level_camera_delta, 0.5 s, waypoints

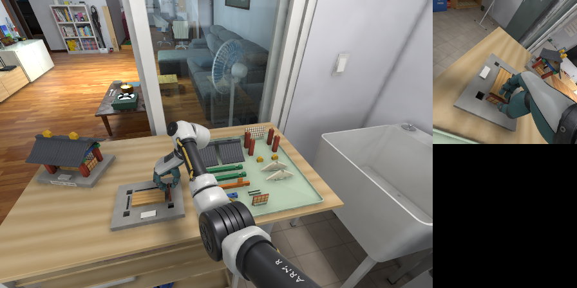R -167 554 485, -3 100 -3, -98 -4 -18, 16, tips 14 31 124, 24 62 126, 6 61 125, -10 42 57, -22 41 52. Base. Camera 630, 1 60 80, 100 -1 0

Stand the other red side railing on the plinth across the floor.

R575477495500539499500t500500500i499500500m501501500r500498509l501498507 B500500500
